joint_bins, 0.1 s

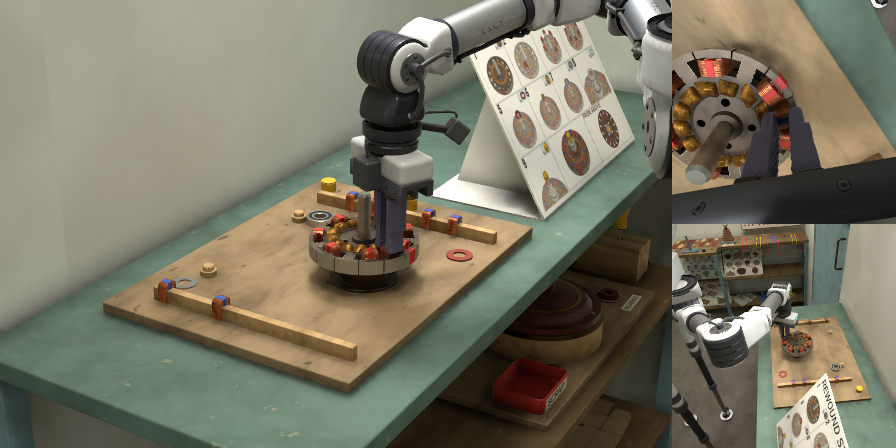R joints 62 104 -91 134 -81 80 7, 588 29 92, 1 -1 -100, -90 45 -1, 11. Torso joints 608. Base. Camera -21 1125 656, 49 -78 -40, -85 -53 0

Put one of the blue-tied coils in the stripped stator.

128 128 128 128 128 128 128 51 128 128 128 128
